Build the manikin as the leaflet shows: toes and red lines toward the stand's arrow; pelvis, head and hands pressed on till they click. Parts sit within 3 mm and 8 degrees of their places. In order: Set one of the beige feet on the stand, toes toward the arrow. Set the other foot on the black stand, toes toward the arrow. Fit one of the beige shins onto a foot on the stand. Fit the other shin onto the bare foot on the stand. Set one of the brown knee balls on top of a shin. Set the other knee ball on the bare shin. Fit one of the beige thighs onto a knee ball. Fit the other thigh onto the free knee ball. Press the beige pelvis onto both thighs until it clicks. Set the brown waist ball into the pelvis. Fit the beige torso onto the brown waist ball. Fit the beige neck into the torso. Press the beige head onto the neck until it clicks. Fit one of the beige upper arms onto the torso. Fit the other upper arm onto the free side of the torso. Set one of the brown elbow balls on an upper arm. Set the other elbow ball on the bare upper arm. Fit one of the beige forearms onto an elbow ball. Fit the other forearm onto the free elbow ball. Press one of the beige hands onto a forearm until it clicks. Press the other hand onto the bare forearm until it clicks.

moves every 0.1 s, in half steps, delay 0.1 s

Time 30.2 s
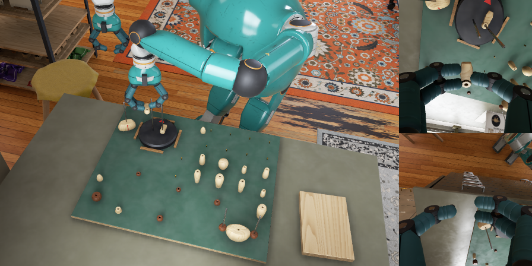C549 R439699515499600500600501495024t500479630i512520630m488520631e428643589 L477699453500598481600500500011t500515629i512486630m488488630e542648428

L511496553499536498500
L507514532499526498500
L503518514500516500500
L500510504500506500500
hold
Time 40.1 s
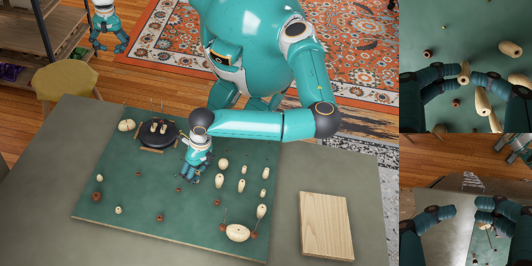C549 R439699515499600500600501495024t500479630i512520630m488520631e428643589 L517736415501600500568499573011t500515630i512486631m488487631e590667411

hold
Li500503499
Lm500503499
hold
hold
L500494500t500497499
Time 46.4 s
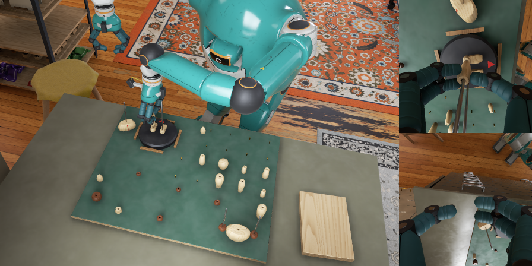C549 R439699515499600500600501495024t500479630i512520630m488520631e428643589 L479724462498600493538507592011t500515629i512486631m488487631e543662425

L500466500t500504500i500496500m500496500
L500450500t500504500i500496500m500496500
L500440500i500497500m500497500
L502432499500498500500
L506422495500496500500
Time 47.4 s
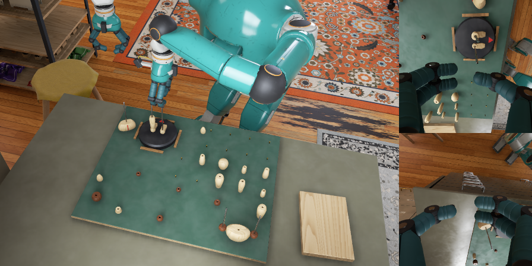C549 R439699515499600500600501495024t500479630i512520630m488520631e428643589 L490698453498600494527507596020t500519629i512481631m488482631e553649421

L583518439502478499500
L582520439502478499500
L581522438504478498500
L579524439504480498500
L579526439502480499500
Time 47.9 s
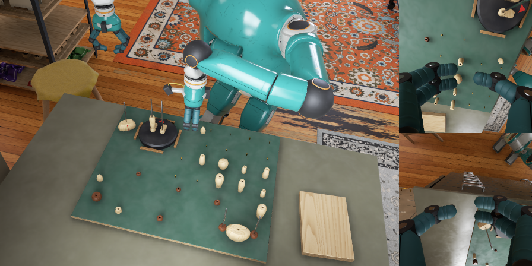C549 R439699515499600500600501495024t500479630i512520630m488520631e428643589 L515704434499600497504503600020t500519629i512481631m488482631e586651412

L580528440502478499500e596500504
L580530440502478499500e595496511
L580532440502478499500e588498516
L578536441502480499500e580496521
L574538443502480499500
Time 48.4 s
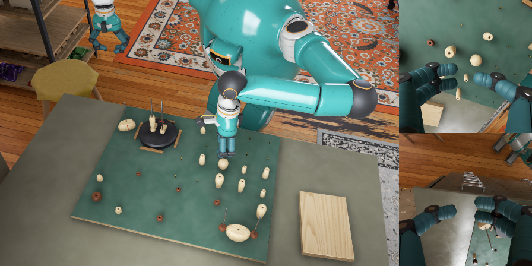C549 R439699515499600500600501495024t500479630i512520630m488520631e428643589 L537712417500600499484501599020t500519629i512481631m488482631e612651415

L565538450502482499500
L552538461502484499500
L536536473502488499500
L519530484500492500500
L507518492499494498500
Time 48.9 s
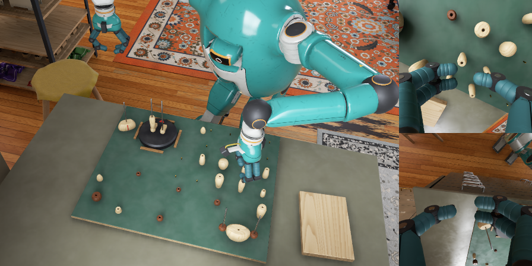C549 R439699515499600500600501495024t500479630i512520630m488520631e428643589 L550722408500600500471500596020t500519629i512481631m488482631e622651419

hold
L500500500500500500500
hold
hold
L498510501
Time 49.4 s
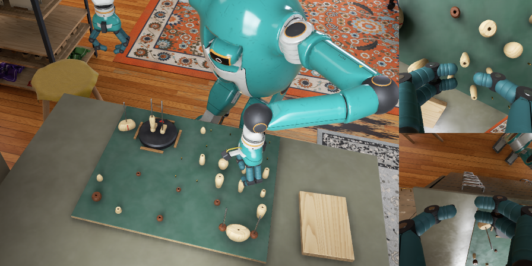C549 R439699515499600500600501495024t500479630i512520630m488520631e428643589 L550723407501600500470500595020t500519629i512481631m488482631e622652419

L498522501
L498532501
L499538498
L499538498
L500534500
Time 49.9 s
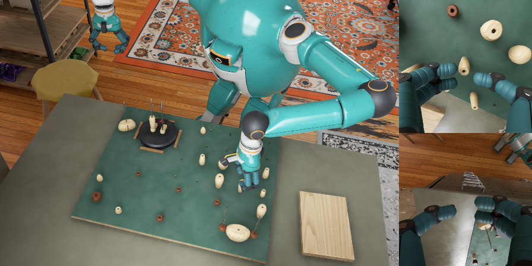C549 R439699515499600500600501495024t500479630i512520630m488520631e428643589 L550732407501600500470500595020t500519629i512481631m488482631e621655418

L498524501
L500516500
L500508500
hold
hold
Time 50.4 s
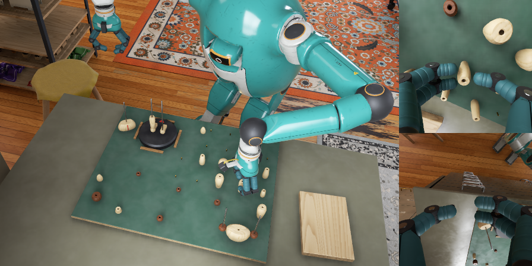C549 R439699515499600500600501495024t500479630i512520630m488520631e428643589 L550736408501600500470500595020t500519629i512481631m488482631e620656417

Lt500495501i500505500m500505500
Lt500494501
Li500505500m500505500
Lt500496500i500505500m500505500
Lt500502500i500506500m500501500
Lt500500499i500501499m500502499
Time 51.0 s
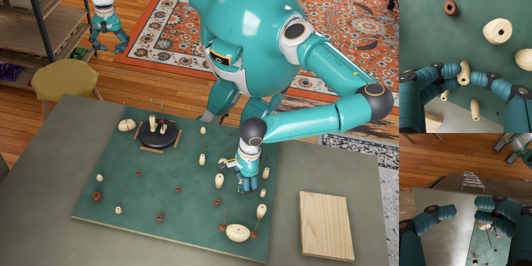C549 R439699515499600500600501495024t500479630i512520630m488520631e428643589 L550735408501600500470500595011t500515631i512487632m488487632e620656417

Lt500497497i500502498m500503498
Lt500497497i500500498m500502498
Lt500496498i500502499m500503499
Lt500497499
hold
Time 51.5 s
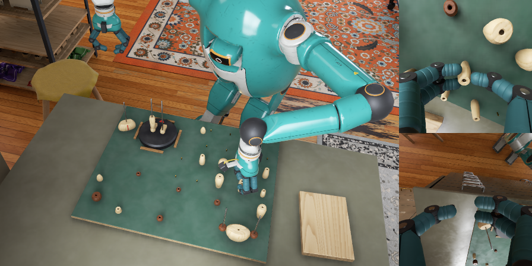C549 R439699515499600500600501495024t500479630i512520630m488520631e428643589 L550736408501600500470500595010t500515629i512487631m488487631e620656417

hold
L500496500
L500490500500502500500
L498476501i500503498m500503498
L496462504500504500500
L481452516500510500500
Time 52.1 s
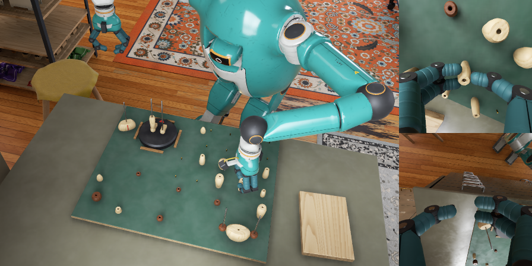C549 R439699515499600500600501495024t500479630i512520630m488520631e428643589 L550732408501600500471500596010t500515629i512487631m488487631e621655418

L466444530500514500500
L450440543500518500500e461486488
L437440553500520500500e445490483
L432442556500522500500
L433446558502522499500
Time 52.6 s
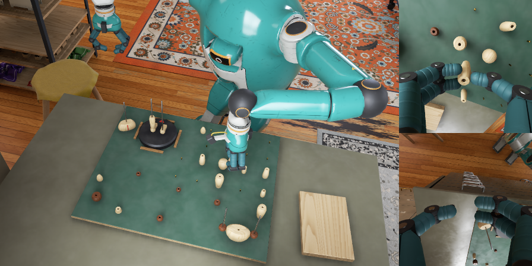C549 R439700515499600501600501495024t500479630i512520630m488520631e428643589 L537716419500600500487500599010t500515629i512488631m488487631e609652414

L431446559500522500500
L427448561500522500500
L427450561500522500500
L427452561500522500500e411480501
L428454562501522502500
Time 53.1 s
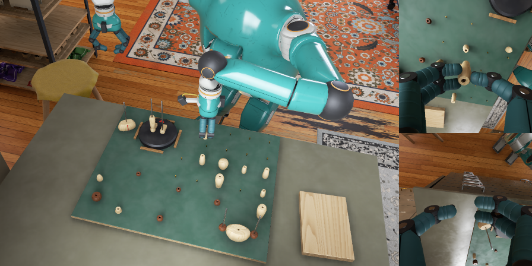C549 R439699515499600501600501495024t500479630i512520630m488520631e428643589 L517701435500600499508500600010t500515629i512488631m488487631e585650412

L428456562501522502500
L426460563500522500500
L426462563500522500500
L431472559500520500500
L442484549498518501500
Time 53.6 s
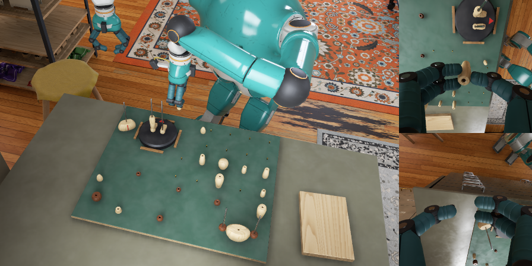C549 R439699515499600501600501495024t500479630i512520630m488520631e428643589 L499691451500600500527500596010t500515629i512488631m488487631e564646417

L458500537499516503500
L475512521501510502500e477498512
L488512508500506500500e491500504
L496504502500502500500
hold
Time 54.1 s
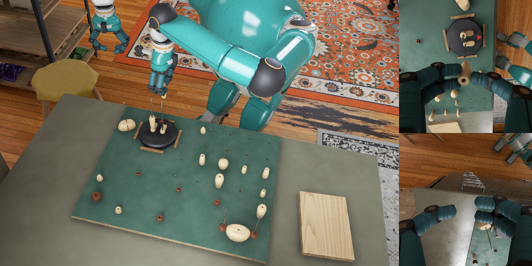C549 R439699515499600500600501495024t500479630i512520630m488520631e428643589 L489691459500600499539501592010t500515629i512488631m488487631e552645423

hold
hold
L498502501498500501500
L496504502496500502500
L495508503494500501500
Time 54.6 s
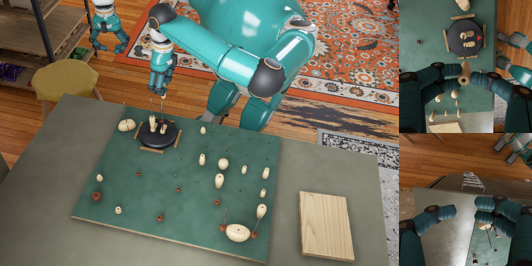C549 R439699515499600500600501495024t500479630i512520630m488520631e428643589 L488691460499600498539502592010t500515629i512488631m488487631e552645423

L494510501494500501500
L496508500496500500500
L498508501
L498508501
L500508500
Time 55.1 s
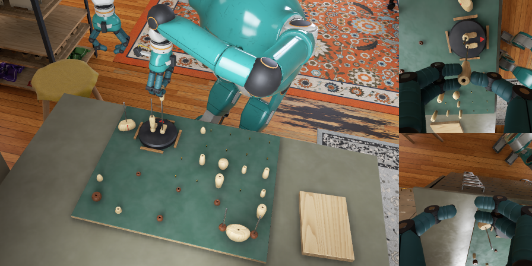C549 R439699515499600500600501495024t500479630i512520630m488520631e428643589 L487693460499600495538505592010t500515629i512488631m488487631e550645424

L500508500
L500508500
L500508500
L500508500
L500506500
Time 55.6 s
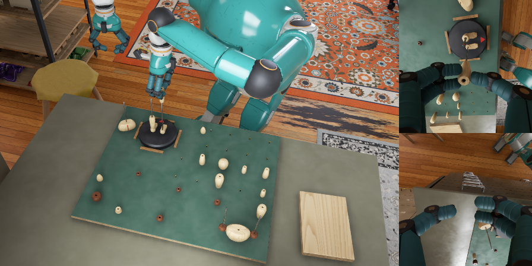C549 R439699515499600500600501495024t500479630i512520630m488520631e428643589 L487696460499600495539505592010t500515629i512488631m488487631e550647423

hold
hold
L500502500
L500514500
L500528500
L500544500
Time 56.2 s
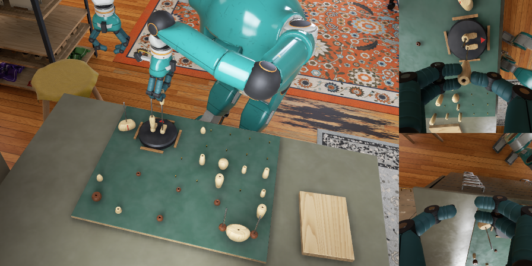C549 R439699515499600500600501495024t500479630i512520630m488520631e428643589 L487699460499600495539505592010t500515629i512488631m488487631e550649423

L500558500
L500570500
L500574500
L500568500
L500558500
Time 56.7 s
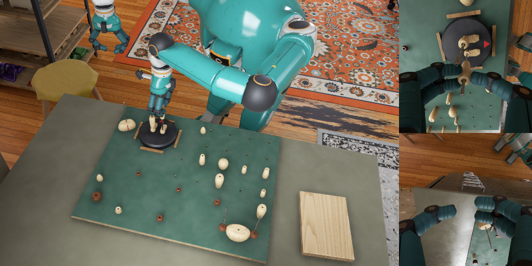C549 R439699515499600500600501495024t500479630i512520630m488520631e428643589 L487717460499600495539505592010t500515629i512488631m488487631e550659422

L500544500
L500530500
L500516500
hold
hold
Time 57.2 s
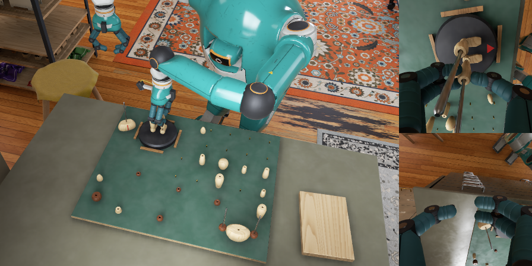C549 R439699515499600500600501495024t500479630i512520630m488520631e428643589 L487725460499600495539505592010t500515629i512488631m488487631e549663421

hold
Lt500499499i500501499m500502499
L500496500t500499500i500501500m500501500
L500490500t500501500i500499500m500499500
L500482500t500503500i500497500m500497500
L500466500t500504500i500496500m500496500
L500448500t500504500i500496500m500496500
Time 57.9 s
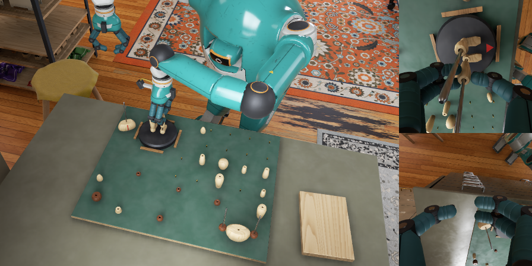C549 R439699515499600500600501495024t500479630i512520630m488520631e428643589 L488722460499600495539505592014t500517629i512486631m488485631e550661421

L500438500t500502500i500497500m500497500
L501432497i500498500
L500422491500494500500
L500422478500486500500
L502454445501476502500e527474491
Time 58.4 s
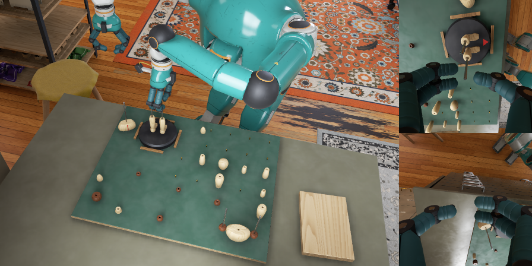C549 R439699515499600500600501495024t500479630i512520630m488520631e428643589 L487703458499600495535505593020t500519629i512482631m488482631e551650422

L505492411503468501500e542492481
L506518394503464501500
L504530395503464501500
L503536398503464501500
L504536395501464502500
